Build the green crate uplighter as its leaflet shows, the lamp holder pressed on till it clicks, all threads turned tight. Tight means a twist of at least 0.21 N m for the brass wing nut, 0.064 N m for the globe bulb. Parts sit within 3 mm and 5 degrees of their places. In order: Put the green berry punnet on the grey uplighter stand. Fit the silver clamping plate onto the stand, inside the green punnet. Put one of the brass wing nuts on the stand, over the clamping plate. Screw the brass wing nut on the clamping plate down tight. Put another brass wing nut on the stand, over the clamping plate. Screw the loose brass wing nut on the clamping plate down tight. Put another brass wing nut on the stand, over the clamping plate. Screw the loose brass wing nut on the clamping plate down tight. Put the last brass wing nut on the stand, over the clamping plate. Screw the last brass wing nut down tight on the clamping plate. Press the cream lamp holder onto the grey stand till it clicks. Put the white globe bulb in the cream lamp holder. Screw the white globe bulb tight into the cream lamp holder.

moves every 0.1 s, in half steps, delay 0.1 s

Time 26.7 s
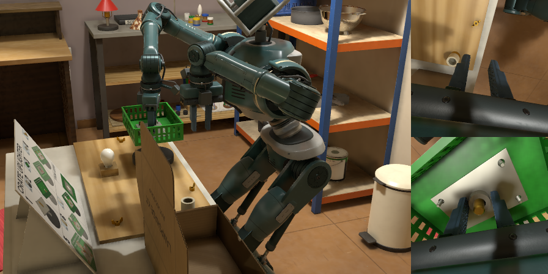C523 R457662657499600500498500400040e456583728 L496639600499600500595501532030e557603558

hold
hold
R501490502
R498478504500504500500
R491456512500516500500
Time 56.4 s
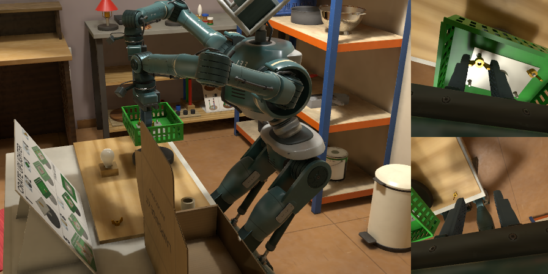C523 R437639720500600500485500599044e470586787 L452657642500600499459501591031e504591588

L500512500
L500512500
L500512500
L500512500
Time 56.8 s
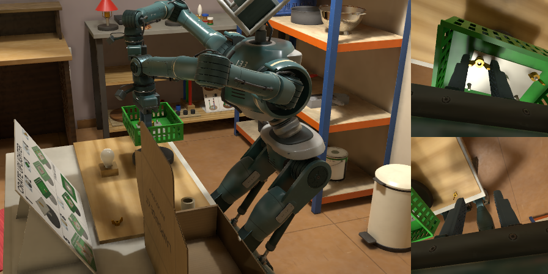C523 R437639720500600500485500599044e470586787 L452660642500600499459501591031e504593588

L500512500
L500518500
L500522500
L500524500500500500500
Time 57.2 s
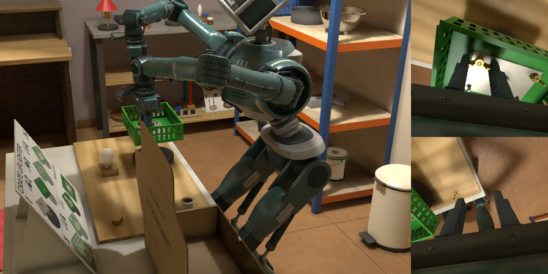C523 R437638720500600500485500599044e470586787 L452660642500600499459501591031e504593588

L500502500
L500500500
hold
hold
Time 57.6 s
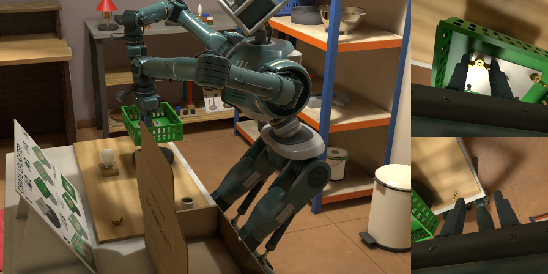C523 R437639720500600500485500599044e470586787 L452660642500600499459501591031e504593588

hold
hold
L500500500500540500504
L500500500501582502500
L500500500501598502500
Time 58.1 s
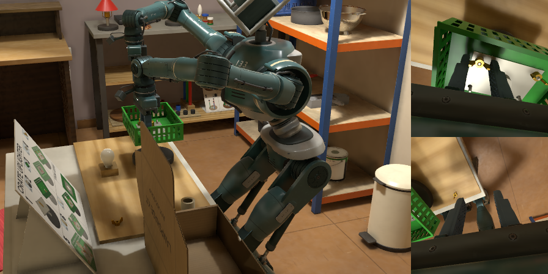C523 R437638720500600500485500599044e470586787 L452660642500600499470501595031e504594587

L500500500501600502500
L500500500501600502500e500512493
L500500500501600502500
L500500500501600502500
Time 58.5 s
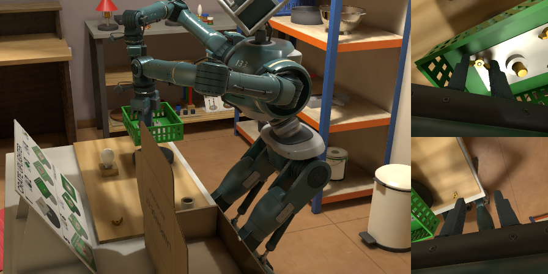C523 R437638720500600500485500599044e470586787 L452660642499600500542501591031e503597586

L499500498499598503500
L499500498499578503500
L499500498498554501510
L499500498498530501508
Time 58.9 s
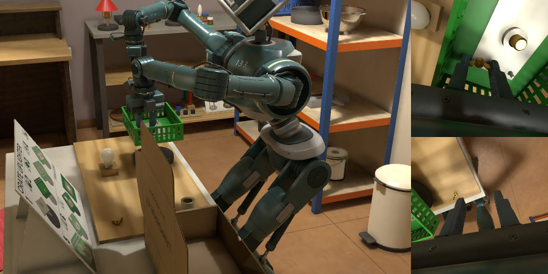C523 R437639720500600500485500599044e470586787 L452660642499600501591500541031e503601585

hold
hold
L501498502
L500484500
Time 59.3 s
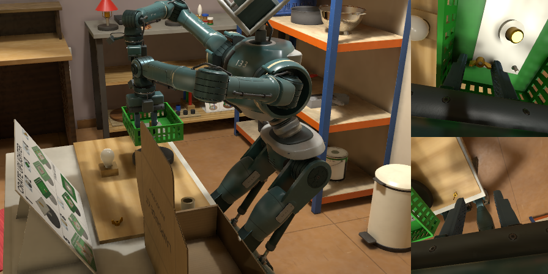C523 R437639720500600500485500599044e470586787 L452660642499600500594501533039e503601585

L500470500
L500476500
hold
hold
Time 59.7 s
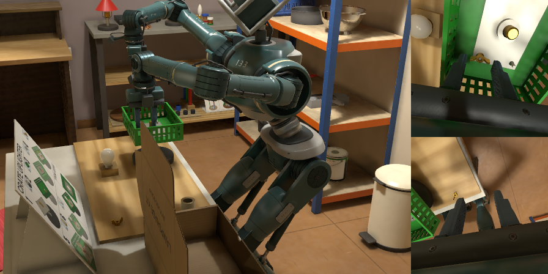C523 R437639720500600500485500599044e470586787 L452656642499600500594501533039e503599585

L500500500
L501500497500500500461
L508500481
L513502467e522496478
L510510473
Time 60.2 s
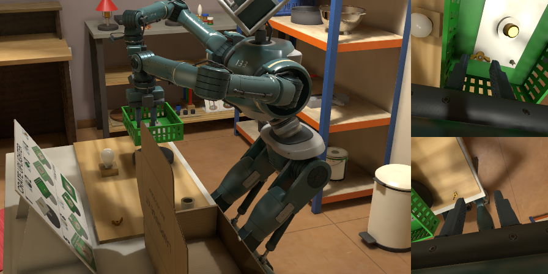C523 R437639720500600500485500599044e470586787 L453656640499600500594501533030e504599584

L504518491
L500522500
L497518499
L482510497
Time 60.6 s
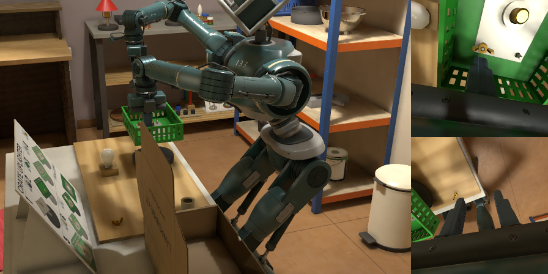C523 R437639720500600500485500599044e470586787 L454659637499600500594501533000e506600581

L466504497
L468500512
L476500530
L485500541
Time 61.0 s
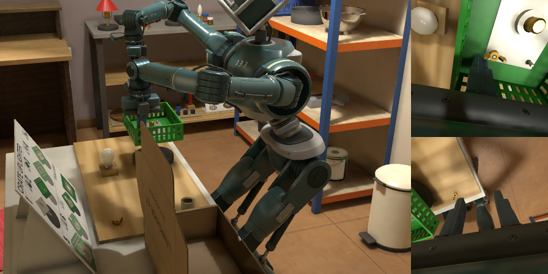C523 R437639720500600500485500599044e470586787 L449661637499600500594501533000e503601584

L491500543
L510500536
L530500524
L543498517
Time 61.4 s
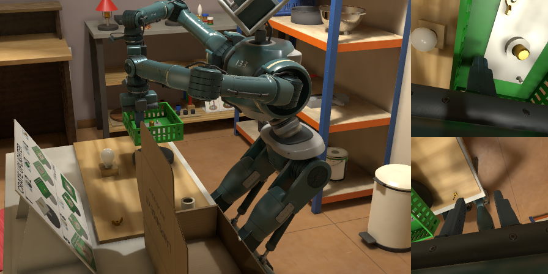C523 R437639720500600500485500599044e470586787 L447661645499600500594501533000e499601589

L546498510
L535500488
L524502470
L515502459
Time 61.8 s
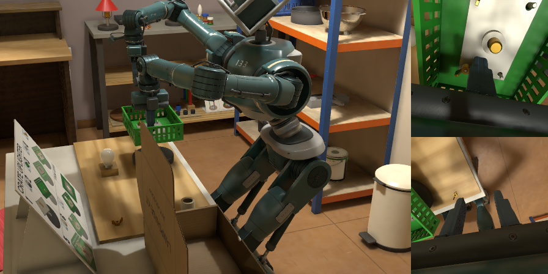C523 R437639720500600500485500599044e470586787 L456660647499600500594501533000e502600586

L510502454
L490500464e516498484
L468500475
L457500483500500500500
